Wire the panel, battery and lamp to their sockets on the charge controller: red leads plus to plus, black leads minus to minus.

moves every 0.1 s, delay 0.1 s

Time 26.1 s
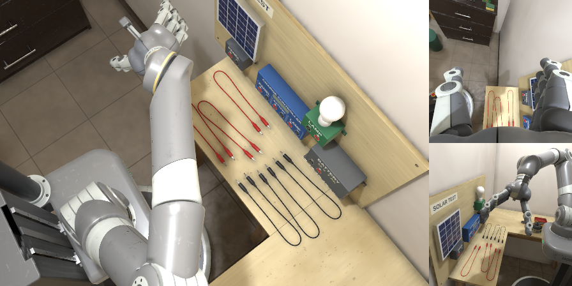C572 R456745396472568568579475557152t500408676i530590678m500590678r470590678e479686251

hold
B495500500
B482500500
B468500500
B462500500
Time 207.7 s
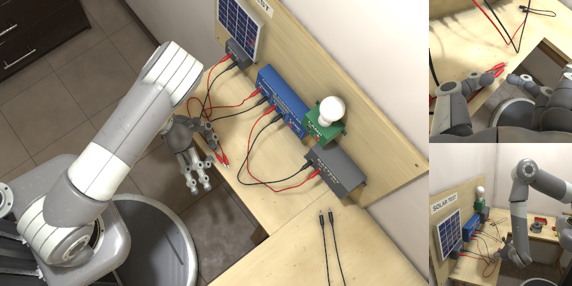C572 R496839352574560469477480405022t500476658i530624657m500521660r470625657e476706353

R498511500500500501500
R499513500
R499511501
R496507505e500509504
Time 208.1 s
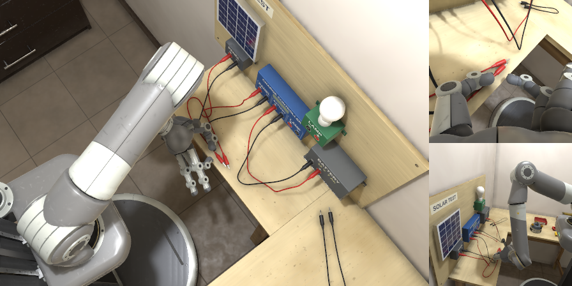C572 R495843352574560469477479405022t500476658i530624657m500521660r470625657e477709355

R493502511e496504505
R489500516e491503508
R487500519t500500501e490504509
R489501517e492504508
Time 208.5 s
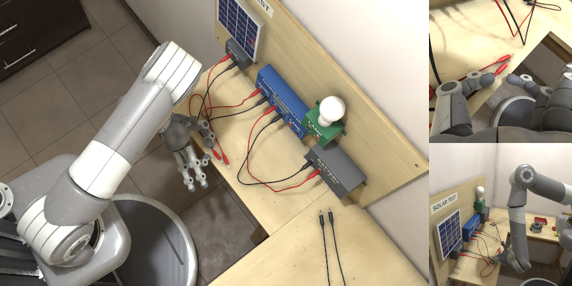C572 R492844356574560470477480405021t500477657i530624657m500521660r470625657e475712357

R492501512e494503506
R496500506t500499501
Rt500498501
hold
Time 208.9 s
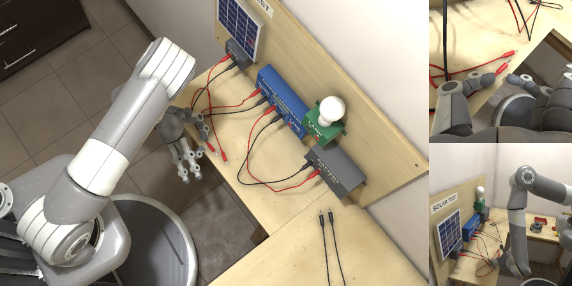C572 R489844361573561469477480405020t500478657i530624657m500521660r470625657e472713360

R500500500
R500499500t500497502
R502490500501502500500
R505482499502504500500
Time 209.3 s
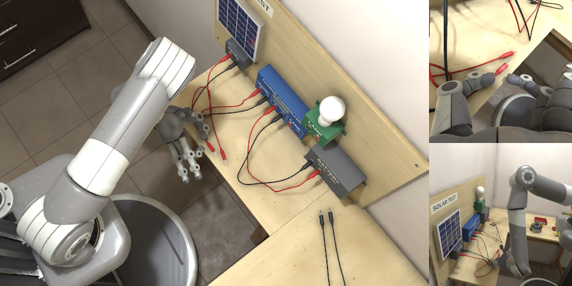C572 R489844362573561470477480405021t500477658i530624657m500521660r470625657e472712360

R510486497503506500500t500499500
R513495497504507499500t500501499
R510499498
R503499499501501500500
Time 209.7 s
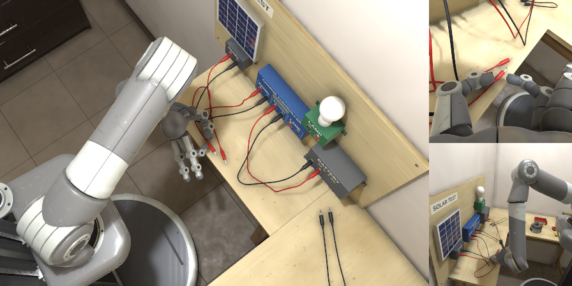C572 R492839361571562466469484406023t500476659i530624657m500521660r470625657e474707356

hold
R500500500
hold
R500501500500501500500
